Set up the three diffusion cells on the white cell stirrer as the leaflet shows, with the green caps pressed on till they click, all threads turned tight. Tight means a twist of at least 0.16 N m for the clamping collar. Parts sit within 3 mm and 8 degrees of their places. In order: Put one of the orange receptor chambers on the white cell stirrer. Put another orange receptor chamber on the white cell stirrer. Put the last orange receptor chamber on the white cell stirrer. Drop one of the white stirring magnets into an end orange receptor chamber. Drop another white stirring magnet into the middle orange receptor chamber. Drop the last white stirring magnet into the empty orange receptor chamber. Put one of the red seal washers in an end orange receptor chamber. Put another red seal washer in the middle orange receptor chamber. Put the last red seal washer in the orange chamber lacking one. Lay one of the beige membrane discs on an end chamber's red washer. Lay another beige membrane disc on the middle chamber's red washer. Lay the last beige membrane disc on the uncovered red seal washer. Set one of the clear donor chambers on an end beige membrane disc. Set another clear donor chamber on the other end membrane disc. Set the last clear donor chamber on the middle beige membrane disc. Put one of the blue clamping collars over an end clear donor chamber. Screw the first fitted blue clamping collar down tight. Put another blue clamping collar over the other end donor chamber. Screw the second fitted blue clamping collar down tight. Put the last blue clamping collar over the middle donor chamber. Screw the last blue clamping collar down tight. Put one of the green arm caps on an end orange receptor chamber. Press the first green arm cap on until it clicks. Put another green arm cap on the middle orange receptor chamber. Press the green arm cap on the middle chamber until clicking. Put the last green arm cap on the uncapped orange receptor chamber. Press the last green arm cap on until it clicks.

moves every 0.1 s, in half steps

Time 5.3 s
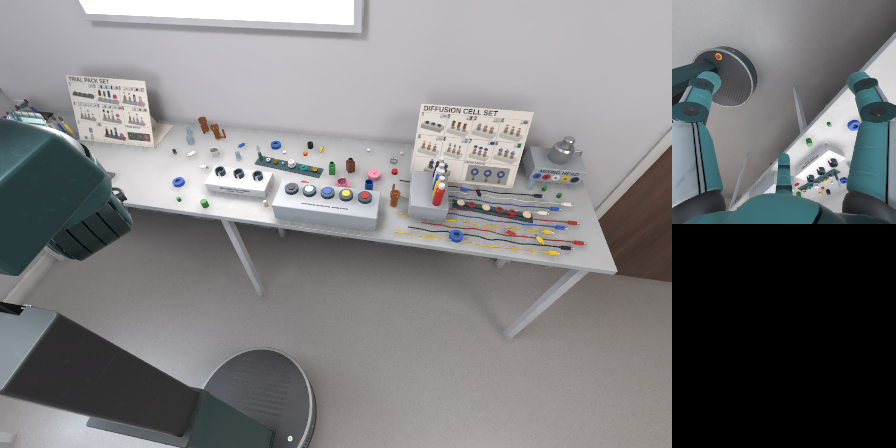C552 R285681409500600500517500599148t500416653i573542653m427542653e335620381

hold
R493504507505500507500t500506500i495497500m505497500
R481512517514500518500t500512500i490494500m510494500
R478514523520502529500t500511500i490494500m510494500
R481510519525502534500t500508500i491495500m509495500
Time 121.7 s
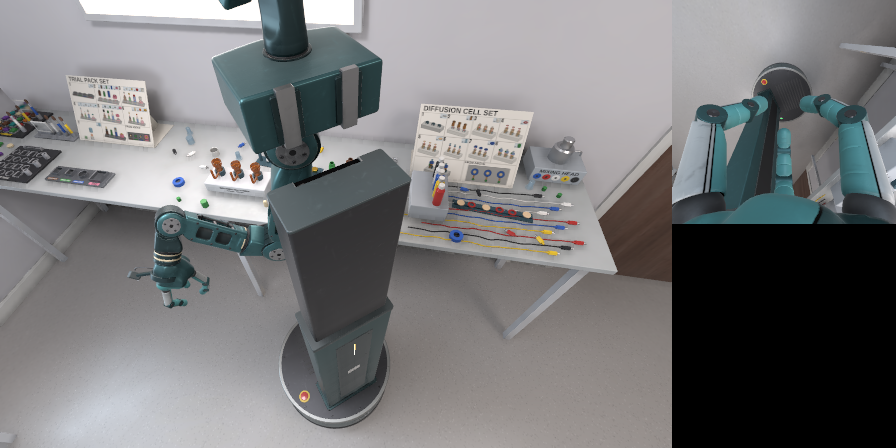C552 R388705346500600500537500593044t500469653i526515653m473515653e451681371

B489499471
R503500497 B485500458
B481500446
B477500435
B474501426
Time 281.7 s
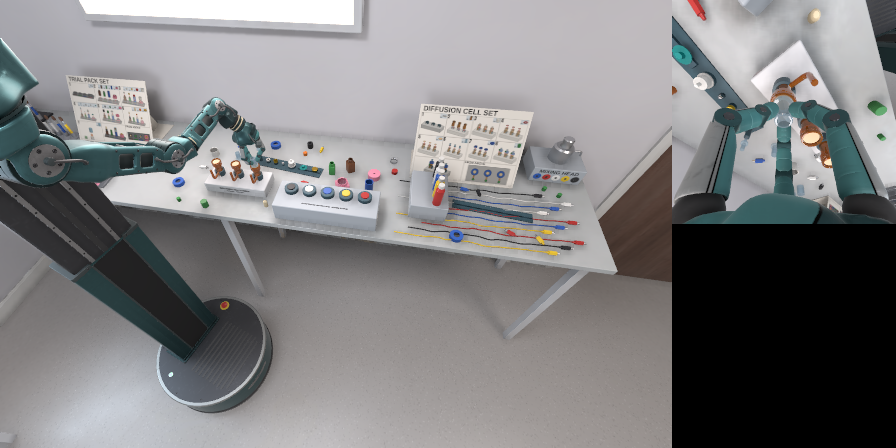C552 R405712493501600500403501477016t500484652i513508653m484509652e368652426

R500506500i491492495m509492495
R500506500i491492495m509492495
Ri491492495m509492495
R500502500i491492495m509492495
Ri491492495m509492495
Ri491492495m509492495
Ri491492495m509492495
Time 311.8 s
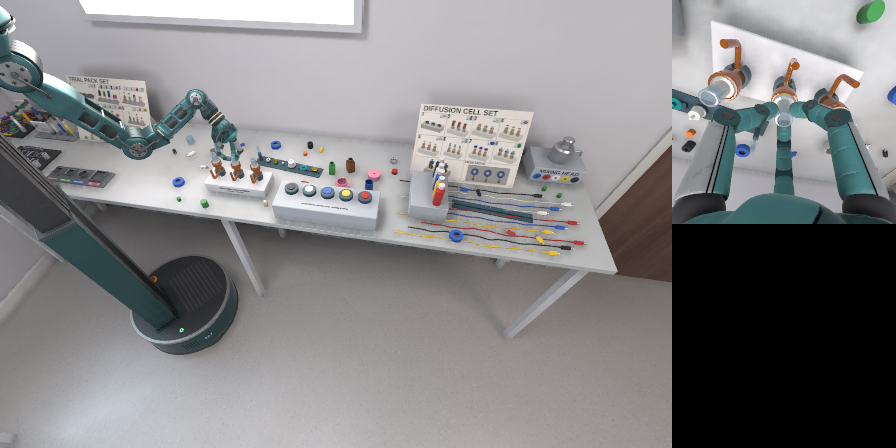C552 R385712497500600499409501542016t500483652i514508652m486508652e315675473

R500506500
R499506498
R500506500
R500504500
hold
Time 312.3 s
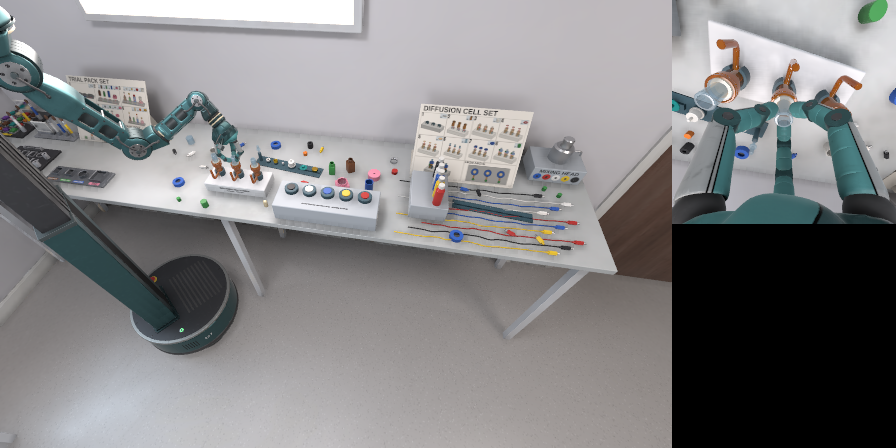C552 R384713497500600499409500542016t500484652i514508652m486508652e315676472

hold
Rt500504498i495497497m505496497
Rt500501500i499500500m501500500
Rt500499500i501500500m499500500
Rt500498500i501501500m499501500
Rt500498500i501501500m498501500
Rt500497500i502501500m498501500
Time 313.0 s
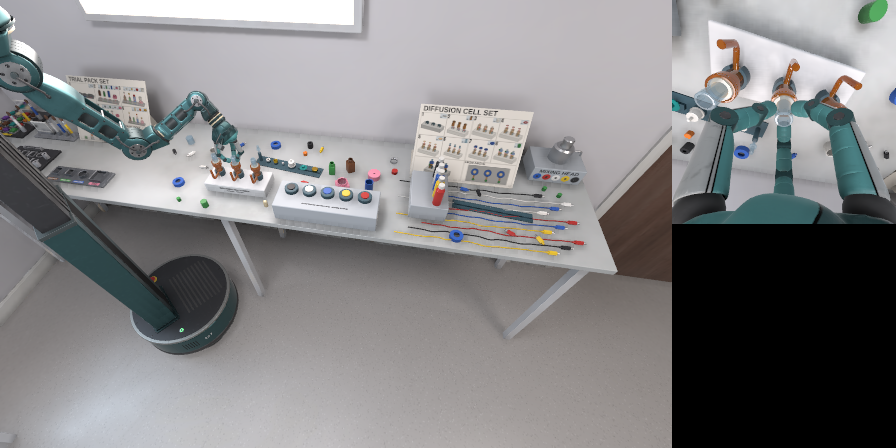C552 R384713497500600499409500542021t500481652i516509653m484509653e315676472

Rt500493500i506504500m493504500
hold
hold
hold
hold
hold
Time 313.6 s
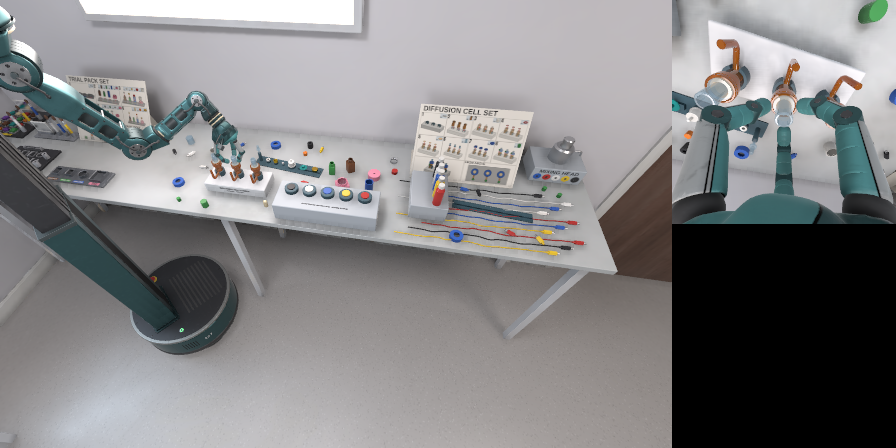C552 R384713497500600499409500542035t500474652i522513653m477513653e315676472

R487476501500498500500t500494500i505503500m495503500
R469454502t500489500i510506500m490506500
R438454501500498500500t500488500i511507500m489506500
R410470502t500492500
R392488501498496501500
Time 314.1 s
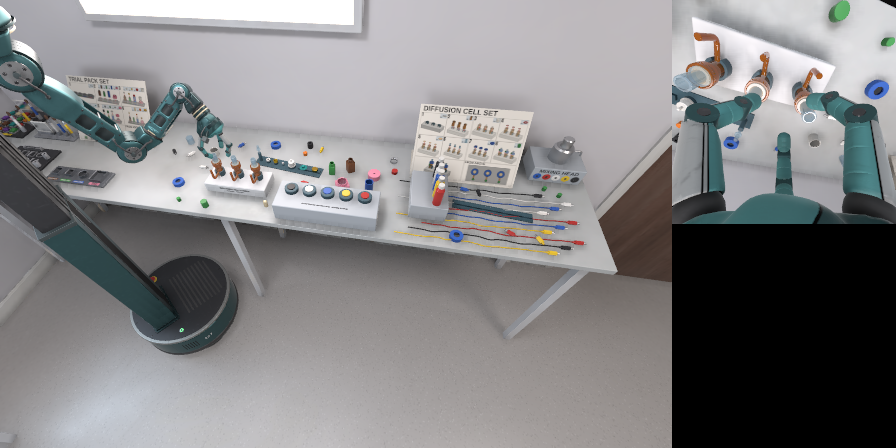C552 R370705498501600499409501540061t500461652i533519653m466519653e309678471

R384496503498494501500
R384500503500490500500
R384502503503488498500
R384502503505486497500
R383502502505484497500
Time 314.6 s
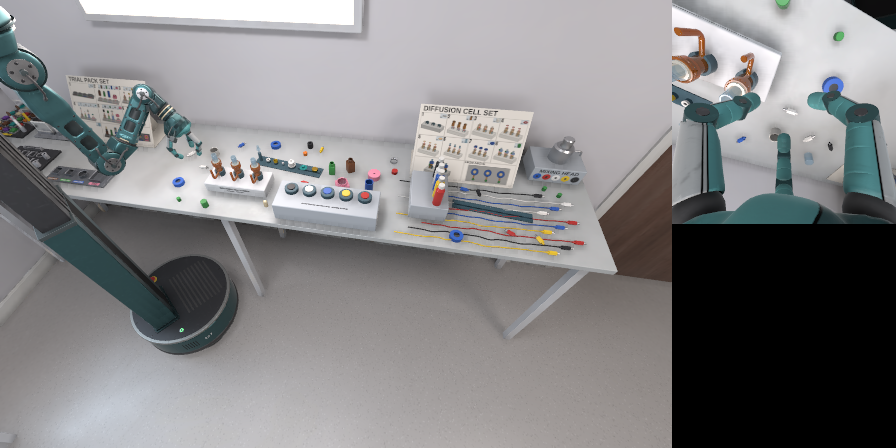C552 R341705499504600501405503531063t500460652i534520653m466520653e290683461

R383504502504480500500
R385512502503476501500
R400536503499476503500
R420566503498480504500
R453592502497492506500
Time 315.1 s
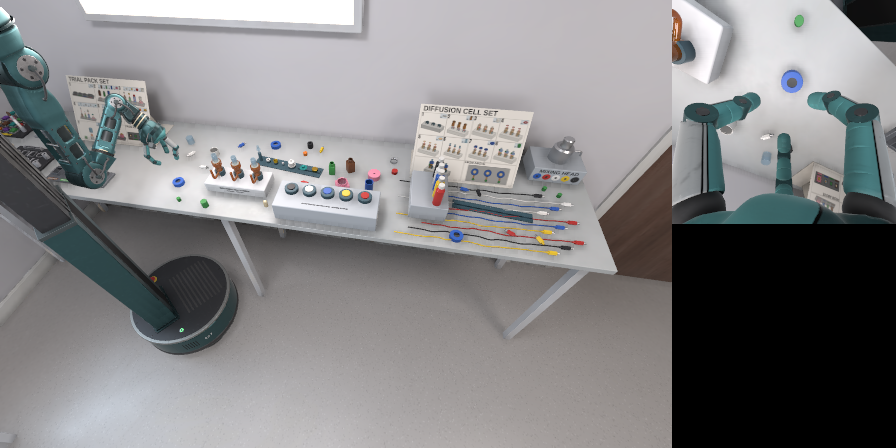C552 R315714499503600502401503513063t500460652i534520653m466520653e281683443

R480604502495502507500
R494600501496506505500
R498588501498504504500
R498568501
R500548500
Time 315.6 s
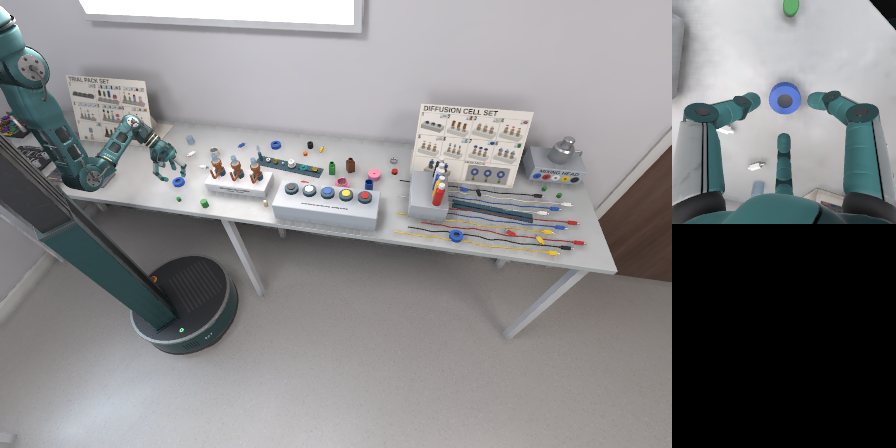C552 R314736499499600499401500516063t500460652i534520653m466520653e280682439

R499526498
hold
hold
hold
R500518500501502497500
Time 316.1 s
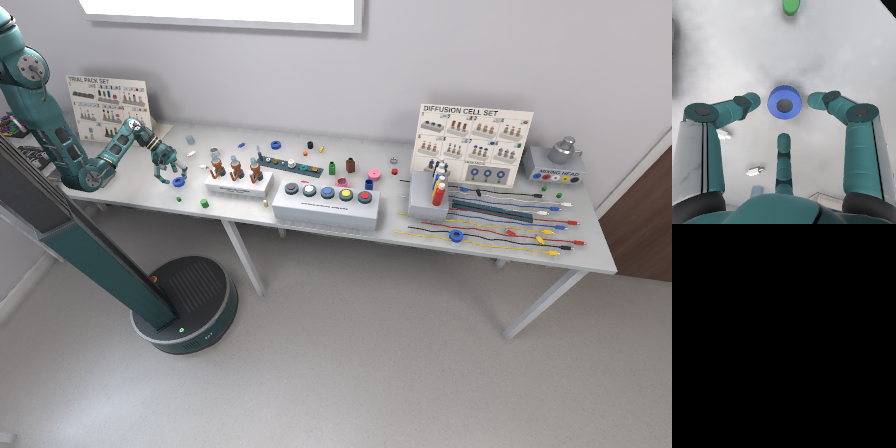C552 R314739499500600500401500516063t500460652i534520653m466520653e280682439

R498534501
R498540501
R501532502
R500518500
R500506500
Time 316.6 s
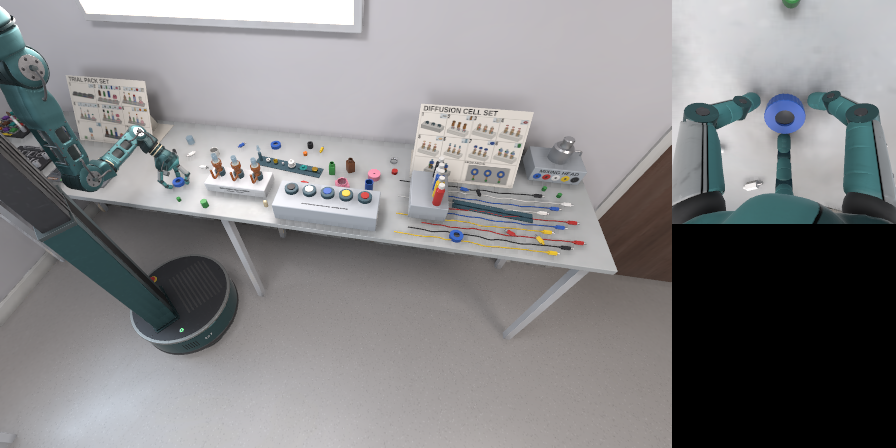C552 R314746500501600500401501517063t500460652i534520653m466520653e280682439

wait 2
Rt500505500i495497500m505497500
hold
Rt500505500
Rt500504500i495497500m505497500
Rt500504500m505497500
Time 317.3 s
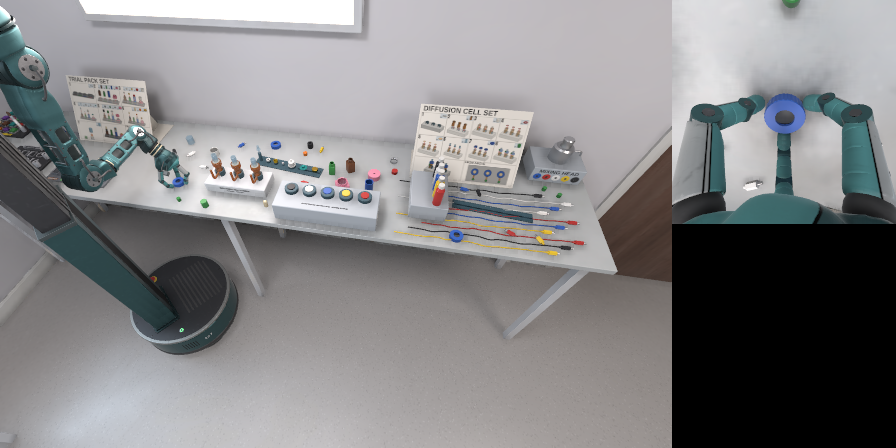C552 R314746500501600500401501517050t500467652i529517653m471517653e280682439

Rt500504500i495497500m505497500
Rt500504500i495497500m505497500
Rt500502500i497498499m504498499
Rt500506498i492495496m509495496
Rt500510496i486492494m514492494
